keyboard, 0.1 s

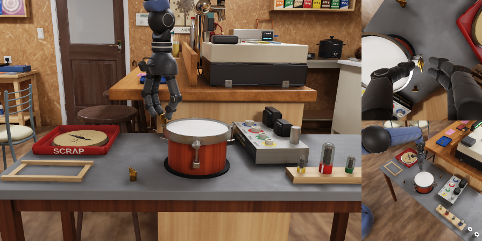R -54 224 905, 0 100 1, -70 0 71, 31, tips 0 -27 176, 15 26 178, -15 27 178. Base. Camera 369, 0 27 96, 100 -1 0

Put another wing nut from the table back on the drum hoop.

> a1 r9 s1 x1
